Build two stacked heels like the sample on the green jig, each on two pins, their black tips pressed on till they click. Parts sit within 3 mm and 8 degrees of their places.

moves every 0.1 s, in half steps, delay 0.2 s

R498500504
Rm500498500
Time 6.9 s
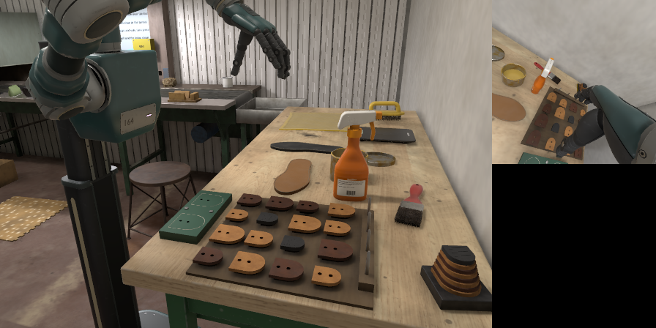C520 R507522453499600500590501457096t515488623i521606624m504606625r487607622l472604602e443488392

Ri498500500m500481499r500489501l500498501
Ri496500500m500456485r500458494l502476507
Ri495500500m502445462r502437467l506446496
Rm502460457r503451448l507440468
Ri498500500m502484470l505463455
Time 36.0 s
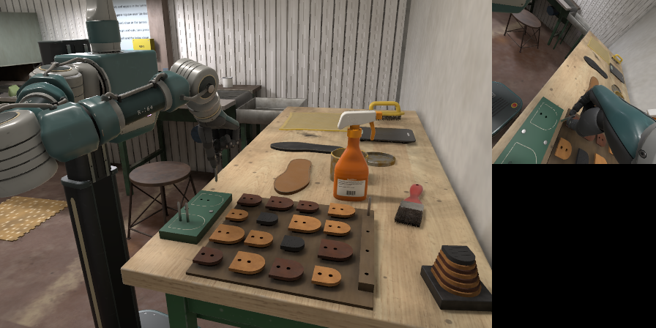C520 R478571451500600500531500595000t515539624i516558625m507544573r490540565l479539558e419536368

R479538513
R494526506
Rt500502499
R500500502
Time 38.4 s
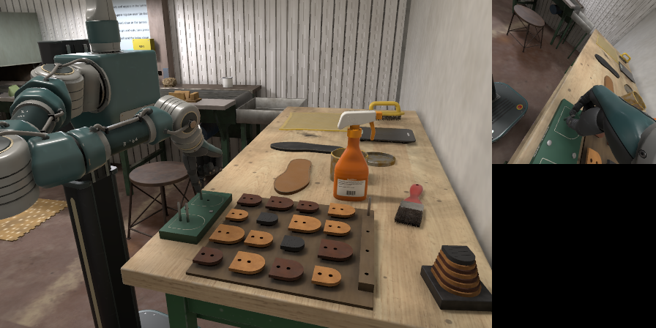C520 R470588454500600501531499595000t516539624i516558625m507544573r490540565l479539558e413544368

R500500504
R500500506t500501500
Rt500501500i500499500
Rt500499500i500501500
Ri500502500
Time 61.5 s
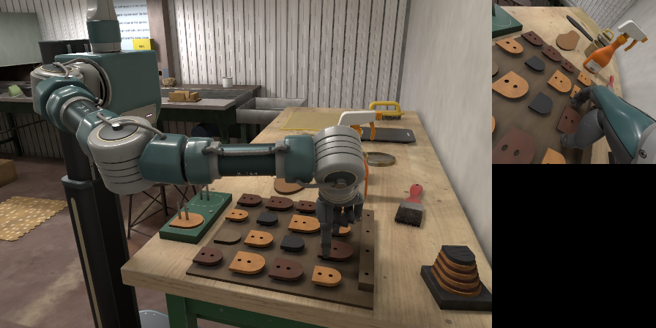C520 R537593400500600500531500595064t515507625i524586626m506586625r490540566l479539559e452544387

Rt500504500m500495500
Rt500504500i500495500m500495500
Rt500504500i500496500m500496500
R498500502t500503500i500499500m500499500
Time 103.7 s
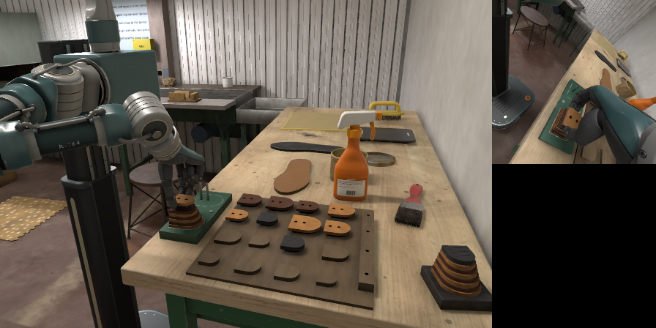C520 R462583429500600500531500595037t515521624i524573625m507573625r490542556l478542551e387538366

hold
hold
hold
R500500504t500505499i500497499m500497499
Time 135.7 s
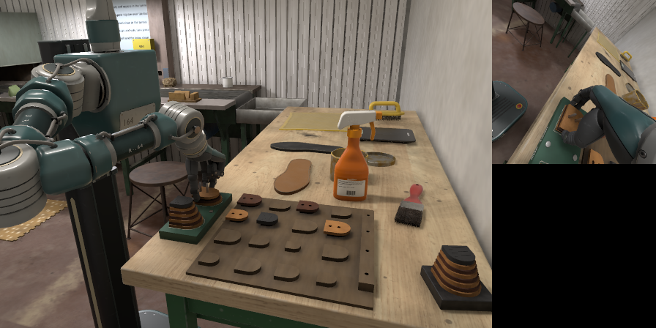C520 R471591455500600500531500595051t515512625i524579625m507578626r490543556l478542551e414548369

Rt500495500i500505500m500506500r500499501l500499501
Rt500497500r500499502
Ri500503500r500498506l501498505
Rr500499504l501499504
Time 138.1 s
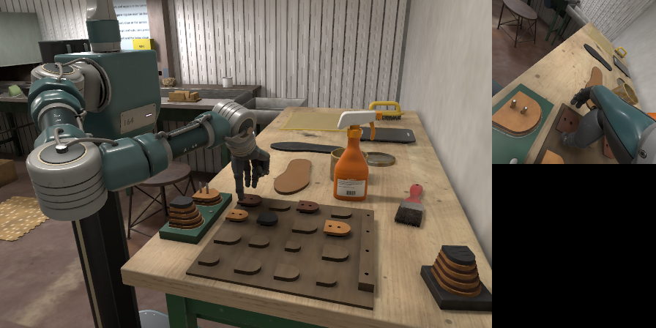C520 R498592456500600500531500595059t515509624i524584625m507584626r490540566l478539559e433550376

Rm500495500r500500501e498500498
Rt500504500i500495500m500495500r501500500
R498498502t500499500i500499500m500499500
Rt500504500i500498500m500498500r500500499
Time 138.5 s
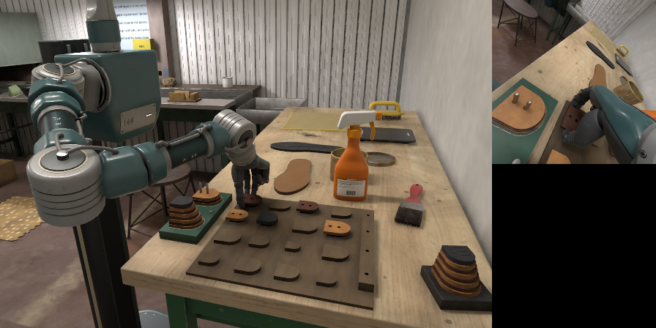C520 R498597455500600500531500595050t515514625i524579625m507579625r490540566l478539559e433552376

Rt500509499i500497500m500497499r500500497l501501498
Rt500513498i500495499m500495498l501501497
R498488502t500511498r500500497
R498466504t501512499i499493499m500493499r500500497l501500498
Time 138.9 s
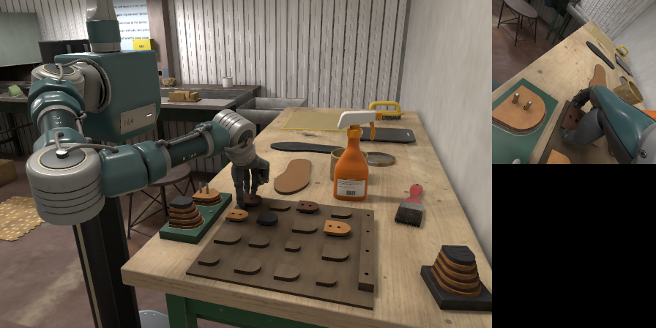C520 R497597455500600500531500595047t515515625i524578626m507578625r490540564l479539558e433551376

R498444504r500500497l500500498
R498430504r500500497l500500498
R478432502t501512498r500500497l500500498
R446444502e468466478
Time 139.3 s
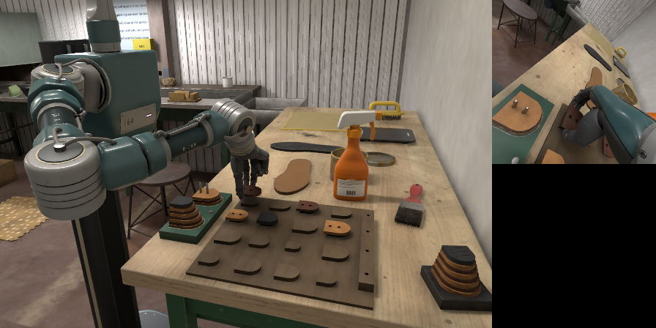C520 R497589456500600500531500595046t515515625i523577625m507577625r490540561l479540555e433549376

R412464502r500501497l500501498
R392482503
R398502503
R422516503r499501499l500501499
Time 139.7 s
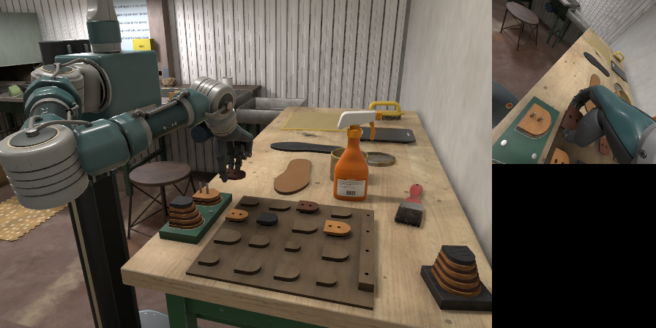C520 R485579455500600500531500595046t515515624i523577625m507577625r491541558l479540553e428543372

R456518505
R482512505
Rr500502499
R498500502
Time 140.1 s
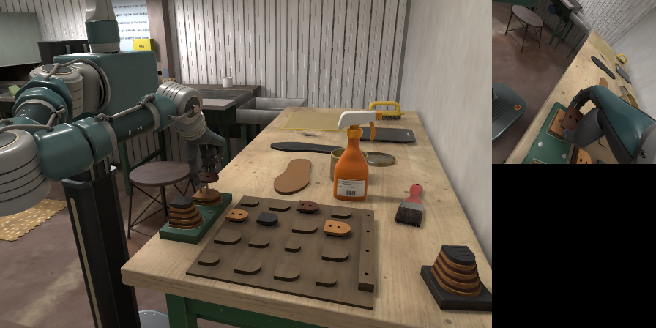C520 R471582455500600500531500595046t515515624i523577625m507577625r490542556l478541552e416543368

hold
hold
R498504502500498500500
R498508500500496500500
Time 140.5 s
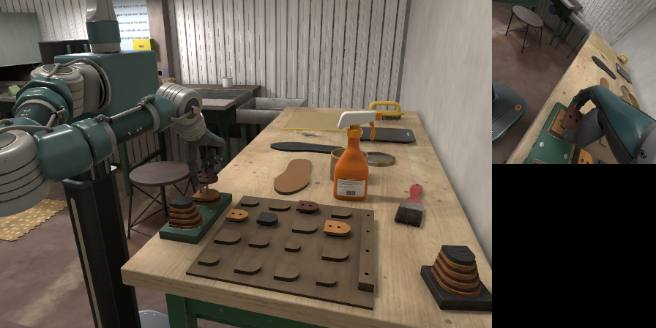C520 R471582455500600500531500595046t515515624i523577625m507577625r490543556l478541551e416543368

R498512500
R498514502
R498520502
R498524502
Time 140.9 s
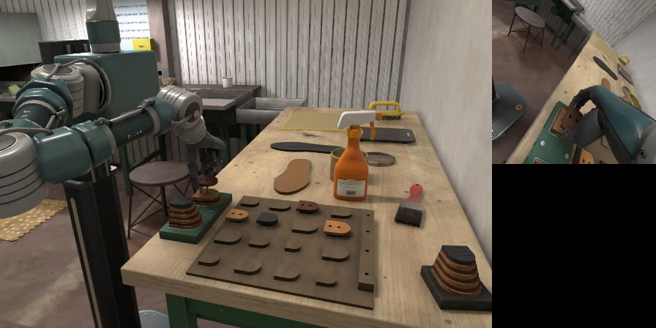C520 R471584455500600500529500596046t515515624i523577625m507577625r490543556l478541551e415544368

R498526502
R498522504
R498514502
R498506502
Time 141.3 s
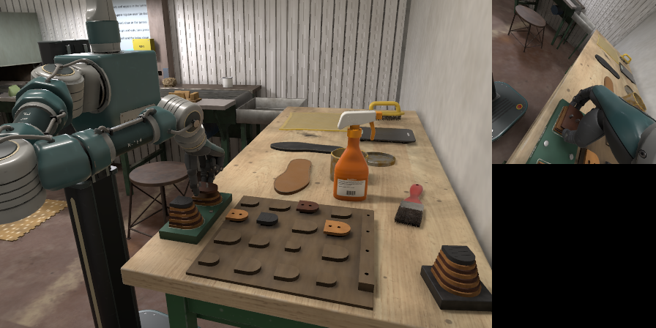C520 R471589455500600501530500596046t515515624i523577625m507577625r490543556l478541551e414546369

hold
hold
hold
Rt501506500i500497500m500497500
Rt500499500i500499500m500499500
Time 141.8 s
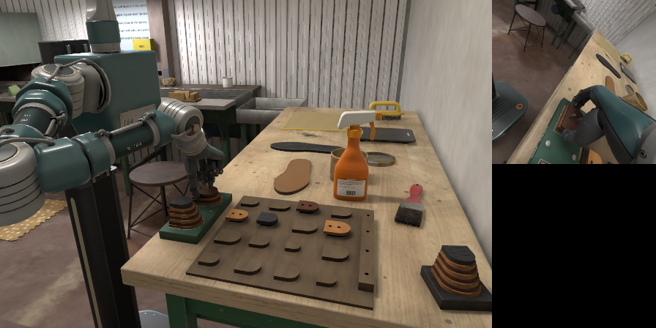C520 R471590455500600500530500596046t515515624i523577625m507577625r490543556l478541551e414547369

Ri500501500m500501500
Rt500499500i500502500m500502500
Rt500499500i500503500m500503500
Rt500498500i500503500m500503500
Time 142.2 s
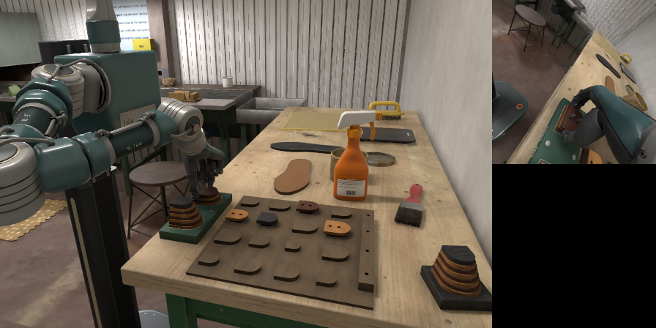C520 R471590455500600500530500596050t515513624i524578625m507578626r490543556l478541551e414547369

Rt500496500i500504500m500505500r500498504l500499502
Rt500497500r500499503l501497503
Ri500502500r500498507l501498505
Ri500501500r500500504
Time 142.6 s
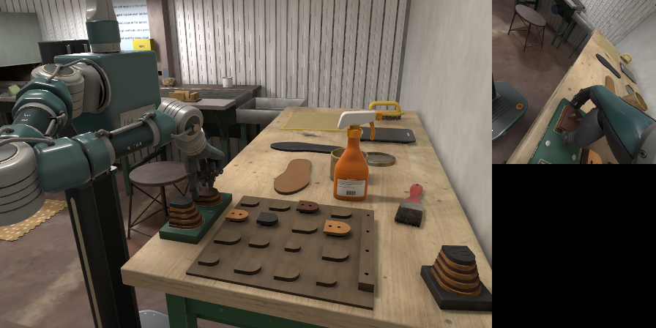C520 R471590455500600500530500596057t515511624i524582625m507583626r490542558l478541553e414547369

R500488504r500500504l500500503
R500466504r500500502
R516452495t500501500i500499500m499499500r500499503l500500502
R541454481
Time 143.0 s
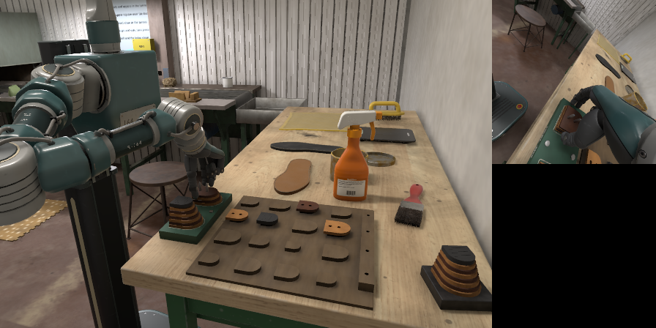C520 R471588455500600500530500596059t515510624i524583625m507584626r490541563l479539557e414547369

R570468467l500500502e528482504
R587484460
R597496453
R599500453
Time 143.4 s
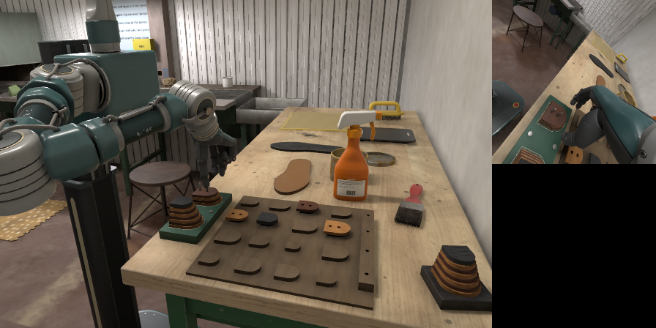C520 R480580450500600500530500596057t515510624i524583625m506583626r490540566l478539559e418543369

R599502451498502500500
R597506453l501500500
R597510453e554498522
R597514453
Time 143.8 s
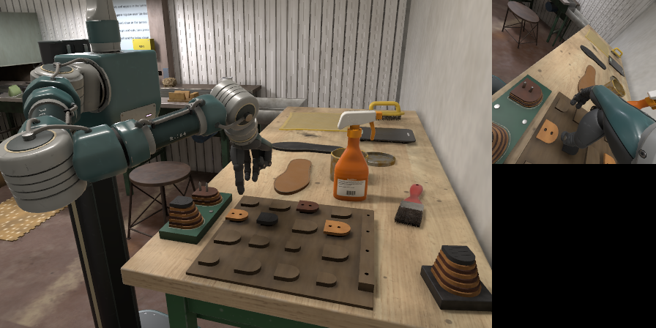C520 R501581440499600500530500595057t515510624i524582625m506583626r490540566l478539560e427544372

R597518451
R597524453
R595526453
R593524453
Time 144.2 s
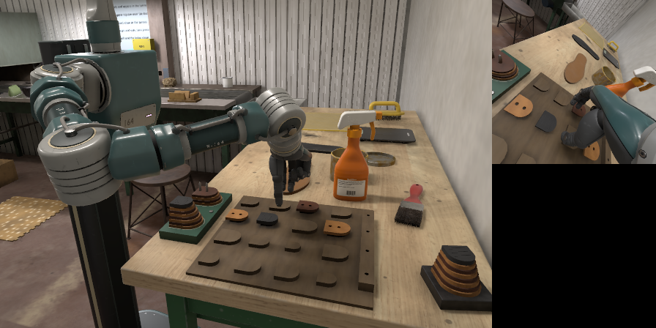C520 R521584430499600501530500595057t515510624i524582625m506583626r490540566l479539560e439544377

R581520460e568494551
R564514469e555490546
R541508481498502498500
hold
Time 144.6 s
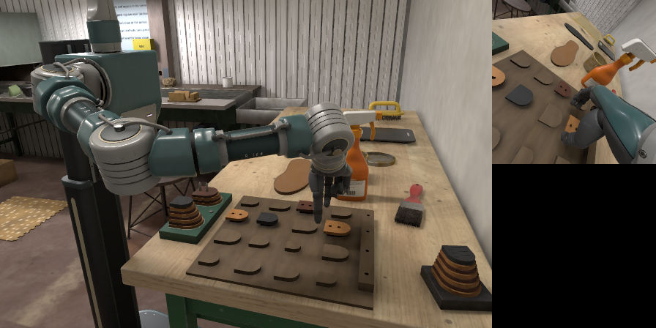C520 R539589421499600501530499595057t515510624i524582625m506583626r490540566l479539560e453545387

R502500500
hold
hold
R500514504
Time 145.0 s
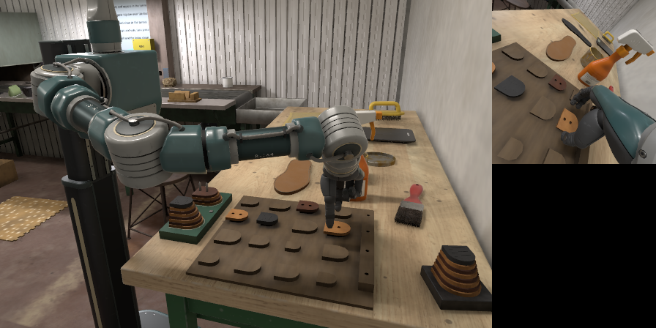C520 R542590419500600500531500595057t515510624i524582625m506583626r490540566l479539560e457544391

R502528506t500502500i500498500m500498500
R502534506t500504500m500497499l500500499
R500530504t500502500i500498500l500500499
R498518502t500505500i500495500m500495500l500501500
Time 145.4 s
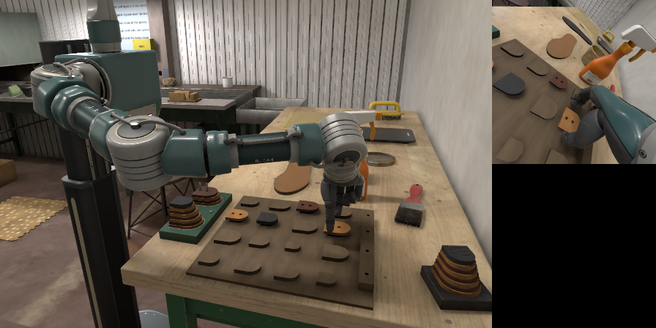C520 R543593420500600500531500595055t515511624i524581625m506582626r490540566l479539560e457545391

R498508502i500495500l500500501
Rt500504500i500495500m500496500
Rt500504500m500496500
Ri500499500m500499500l500500499
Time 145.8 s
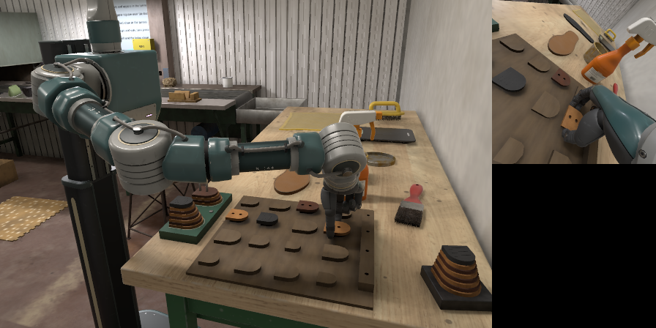C520 R543597420500600500531500595046t515516625i524577625m506577625r490540566l479539560e457547392

Rt500508499i500497499m500497499r500500498l500500498
Rt500512498i499495499m500496498r500500497l501500497
R496488502r500500497
R496468504t501512498i499493499m500494499r500500497l501501497
R479454513m500493499r500500497
R450454530r500500497l500500498e463486460
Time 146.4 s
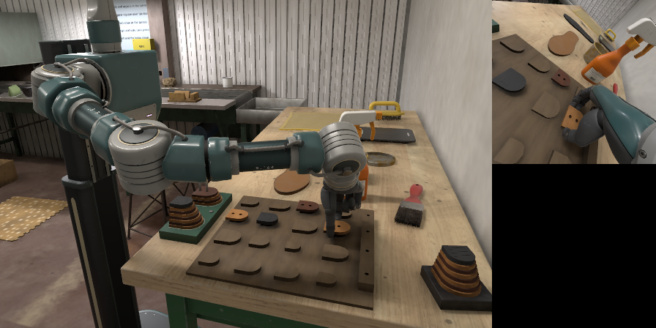C520 R543596420500600500531500595043t515518624i523576625m506576625r490540563l479539557e457547392

R423464539r500500497l500500498e440492446
R407472547e432498447
R401480553m500494499r500501497l500501498e433500453
R402482555
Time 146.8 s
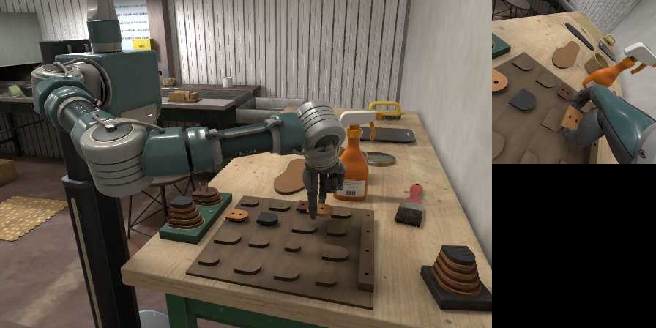C520 R532587425500600500531500595043t515517624i523576625m506575625r490540559l479540554e450545385

R402482555
R401482553r499501499l500501499
R401482553
R401482553e446492476
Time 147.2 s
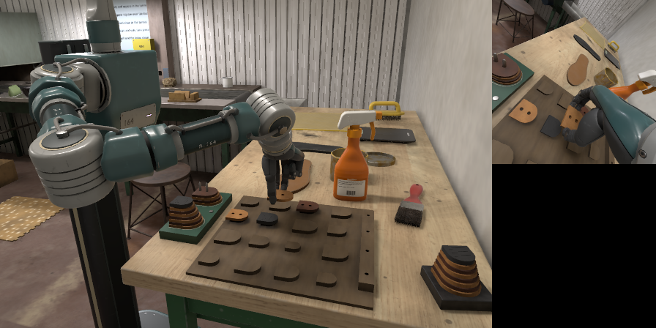C520 R512584435500600500531500595043t515517624i523576625m506575625r490541557l479541552e436544376

R401484553r500502499e448488478
R401486553
R401490553
R401494553
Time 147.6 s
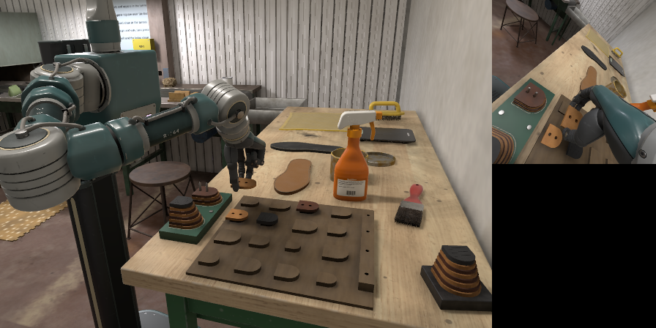C520 R492580445500600500531500595043t515517624i523576625m506575625r490543556l478542551e426543371

R415504546
R440516534502500500500
R467518520
R487510509
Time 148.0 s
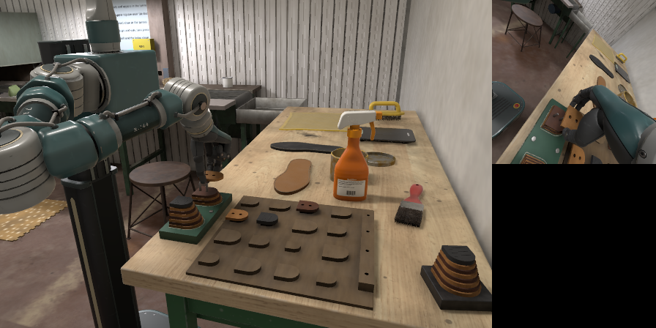C520 R474580454500600500531500595043t515517624i523576625m506575625r490543556l478542551e418542369

R496502504
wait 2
R498502502500498500500
R496508500
R496512500
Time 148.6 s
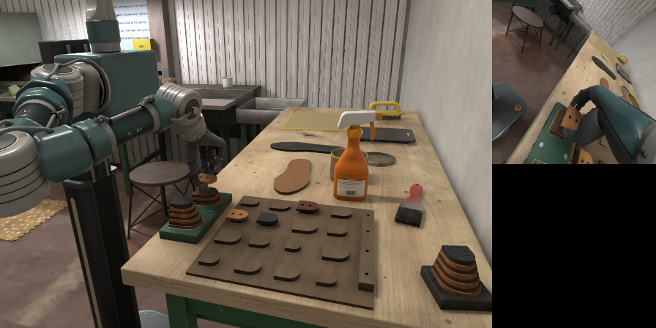C520 R471582455500600500531500595043t515517624i523576625m506575625r490543556l478542551e416544368

R498514502
R498522502498498500500
R498530502
R498524502e494500498
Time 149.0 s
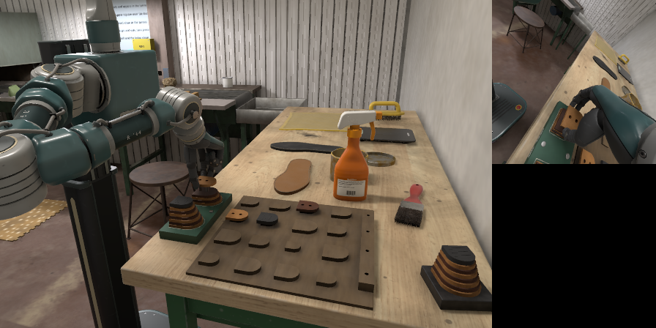C520 R471584455500600501530499595043t515517624i523576625m506575625r490543556l478542551e415545368

Re494494496
hold
hold
Rt500506499i500497500m500497499
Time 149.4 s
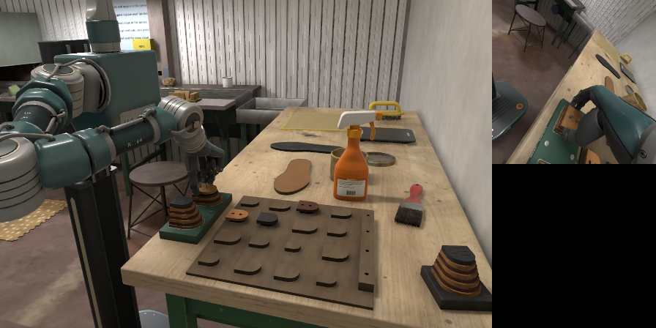C520 R471589455500600500530500596043t515517624i523576625m506575625r490543556l478542551e414545368

Rt499500500i500499500m500499500
Rt500499500i500501500m500501500
Rt500499500i500502500m500502500
Rt500499500i500503500m500503500
Rt500498500i500503500m500503500
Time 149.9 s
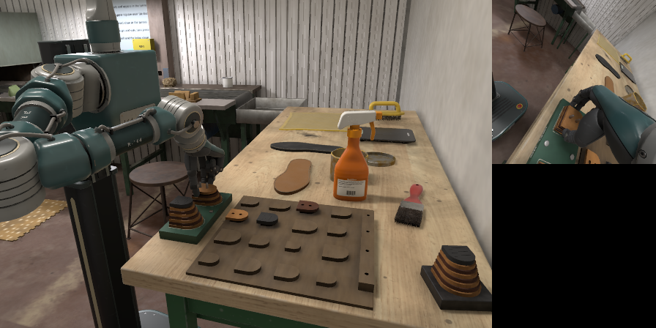C520 R471588455500600500530500596046t515515624i523576625m506576625r490543556l478542551e414545368

Rt500496500i500504500m500505500r500498503l500499502
Rr500499503l501497503
Ri500502500m500502500r500498506l501498505
hold
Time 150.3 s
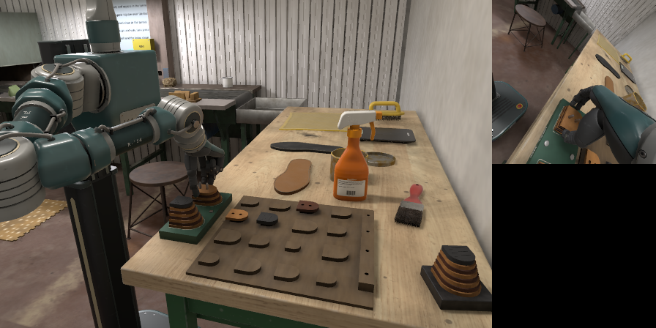C520 R471588455500600500530500596052t515513624i523580625m506580625r490543557l478541552e414545368

R500486504l500500502
R500464504r500500502l500500502
R522454498t500501500m500499500r500500502
R560464492500502500500r500500502
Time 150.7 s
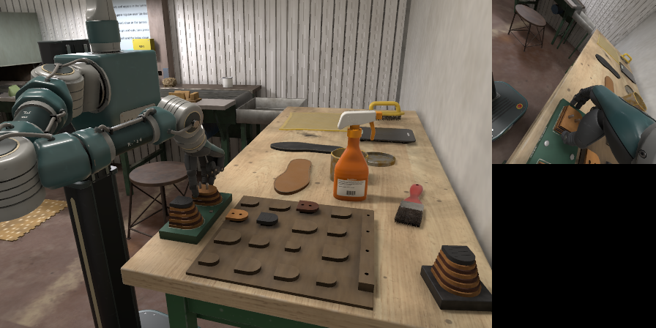C520 R471588455500600500530500596056t515511624i523582625m506582625r490541562l479539557e415545368

R595480485r500500502l500500502
R611492484
R613500482
R611508484r500499501
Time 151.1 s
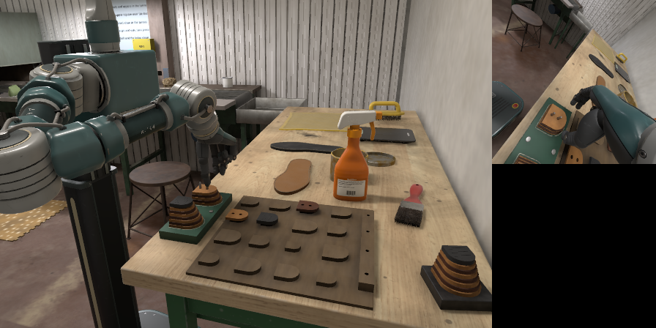C520 R481581453500600500530500595055t515512624i523582625m506582625r490541565l478539559e422543370

R611516482500502500500e564508532
R611522482e565506536
R609526482498502498500e565508540
R607532485e563510544
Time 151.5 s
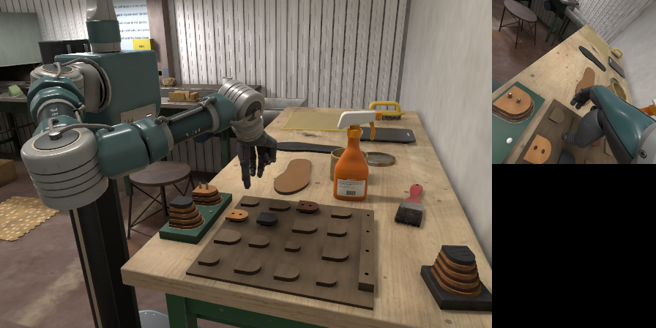C520 R504582449499600501531500595054t515512624i523582625m506581625r490540566l478539560e436545376

R593530486
R573522489500502498500
R546514493
hold
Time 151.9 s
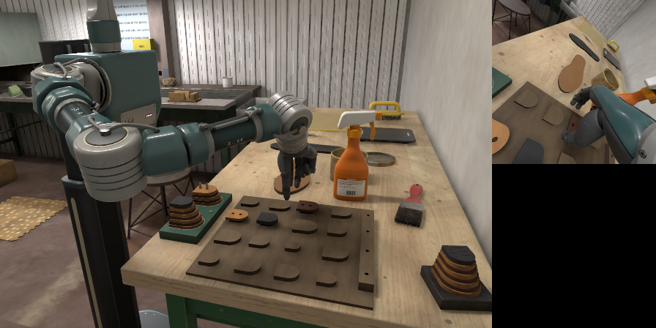C520 R526588446499600500531500595054t515512624i523582625m506581625r490540566l478539560e449546384

hold
hold
hold
R498514504
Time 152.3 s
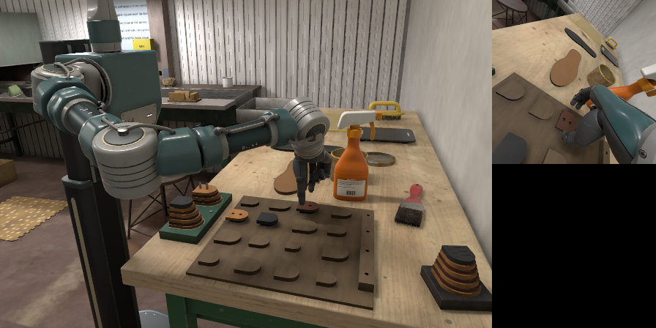C520 R532590445500600501532499595054t515512624i523582625m506581625r490540566l478539560e452547388

R498528504t500502500i500498500m500498500
R498534504500498500500t500504500l501500499
R498528502t500502500m500498500l501500500
R498518502498498500500t500505500i500495500m500495500
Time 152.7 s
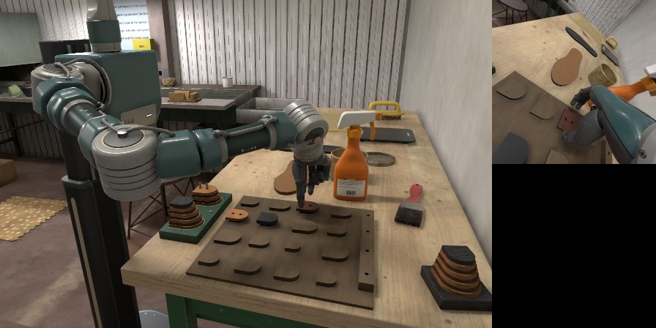C520 R532592445500600500532500595054t515513624i523581625m506581625r490540566l478539560e452548388

R498510502m500495500
Rt500504500i500495500m500495500
Rt500504500i500496500m500496500
Ri500499500m500498500
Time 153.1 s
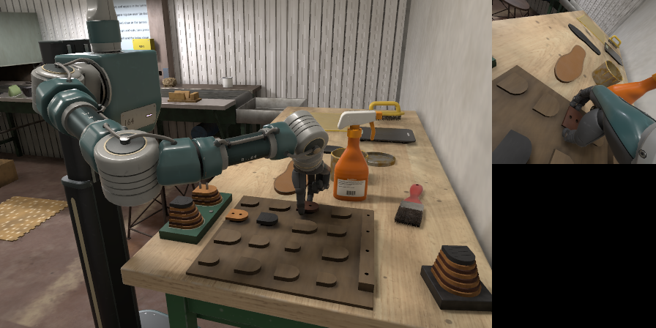C520 R532597445500600500531500595044t515517624i523577625m506576625r490540566l479539560e452550388

Rt500508499i500498500m500497499r500500498l500500498
Rt501512498i500496499m500496498r500500497
R498488504m500495498r500500497l501500497
R496466504t501512498i499493499m500493498r500500497
R474450508r500500497l501501497
R439450512r500500497e463478464
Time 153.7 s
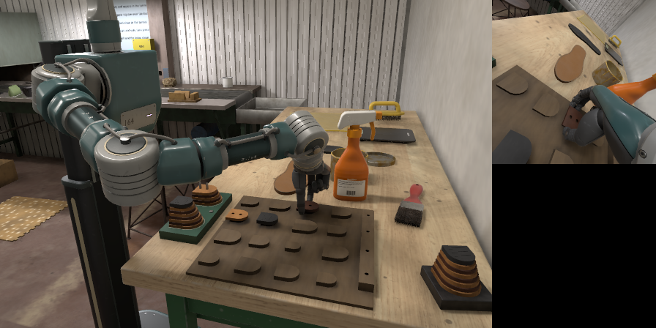C520 R531596445500600500531500595041t515519624i524575625m506575625r490540564l479539557e452550388

R407458516500500500500t500512498r500500497l500500498e445478452
R391466522i500494499r500500497l500500498
R387472524
R387474524
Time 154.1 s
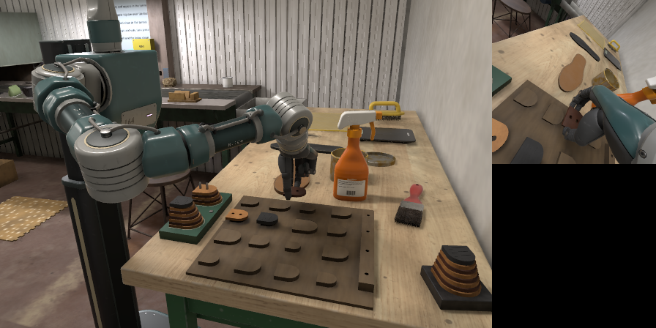C520 R521587446500600500531500595040t515519624i523574625m506574625r490540560l479540554e446546382

R387476524r500501499l500501498
R385478524e432486467
R385484524e432484471
R385490524t501512498r499501499l500501499
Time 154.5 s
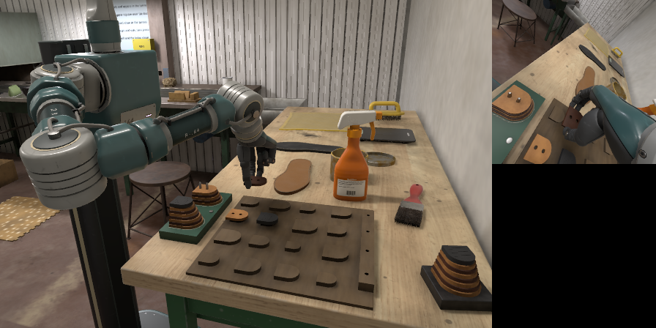C520 R499582450500600500531500595040t515519624i524574625m506574625r491540558l479540552e432544374

R399502521
R427514515
R459518511r500502499
R482512507
